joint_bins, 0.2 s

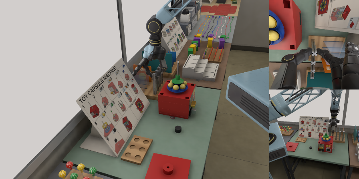R joints 9 63 40 92 -53 43 4, 761 228 154, 3 4 -100, 64 76 5, 9, tips 0 -17 175, 30 108 170, 0 15 177, -30 107 170. Torso joints 695. Camera -342 672 785, 82 -24 -52, -32 -94 -7

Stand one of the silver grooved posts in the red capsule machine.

130 122 131 130 132 131 126 0 128 128 128 128 127 129 128 128 128 128 124 130 128
